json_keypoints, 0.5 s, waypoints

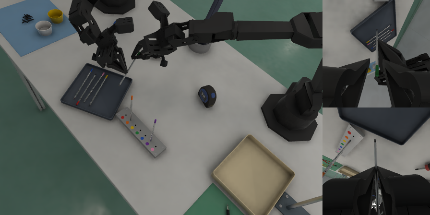R 418 -52 129, -25 59 -77, -73 -64 -25, 4. L 384 -37 181, 31 -65 -70, 88 -9 47, 24. Camera 785 295 713, -48 -25 -84, -63 77 14
{"right": {"points": [448.1, -122.5, 221.1, 426.3, -44.1, 132.1, 409.1, -59.3, 126.2]}, "left": {"points": [346.4, 40.6, 264.6, 402.9, -39.0, 191.5, 364.6, -35.1, 170.7]}}

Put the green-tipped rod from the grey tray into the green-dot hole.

{"right": {"points": [448.1, -122.5, 221.2, 425.0, -45.3, 131.7, 410.4, -58.1, 126.7]}, "left": {"points": [351.1, 30.5, 257.4, 407.7, -49.4, 184.5, 369.1, -45.4, 163.6]}}
